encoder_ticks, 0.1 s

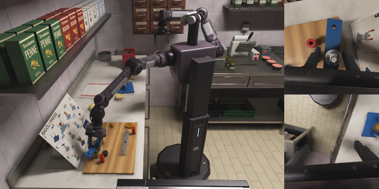R joints 149 -9 -118 72 -77 67 164, 438 73 430, 0 0 -100, 0 100 0, 110. L joints 68 127 -144 52 -27 24 2, -289 790 86, -34 25 -91, 59 81 0, 53. Torso joints 828. Base. Camera -1226 774 973, 82 -25 -51, -30 -95 -2
3747,1942,700,2870,1177,2810,3913,110,2817,3495,410,2639,1736,2317,2068,53,828,0,0,2048

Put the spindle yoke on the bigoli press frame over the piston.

3747,1942,699,2870,1177,2810,3912,110,2817,3492,409,2638,1735,2318,2068,13,828,0,0,2048
